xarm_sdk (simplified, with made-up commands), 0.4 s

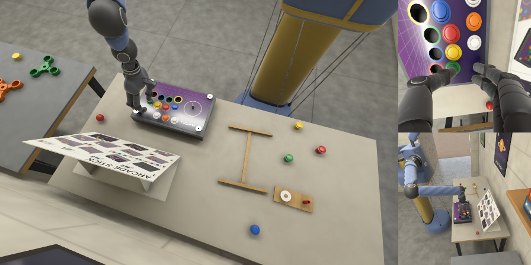R 669 -581 95, 8 -1 -100, 100 -4 8, 35, tips 0 -29 176, 15 28 178, -15 28 178. Base. Camera 971 -182 765, -36 -17 -92, -40 92 -1
arm.set_servo_cartesian([668.7, -580.9, 94.9, 175.3, 0.2, 87.8])
arm.set_gripper_position(194)
arm.move_thumb(0.0, -29.5, 176.4)
arm.move_index(15.2, 27.8, 178.1)
arm.move_middle(-15.2, 27.8, 178.2)
base.move(0.0, 0.0, 0.0)

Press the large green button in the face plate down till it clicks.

arm.set_servo_cartesian([669.0, -580.5, 87.7, 172.7, 0.0, 87.8])
arm.set_gripper_position(193)
arm.move_thumb(0.0, -28.8, 176.4)
arm.move_index(15.2, 28.4, 178.1)
arm.move_middle(-15.2, 27.8, 178.1)
base.move(0.1, 0.0, 0.0)
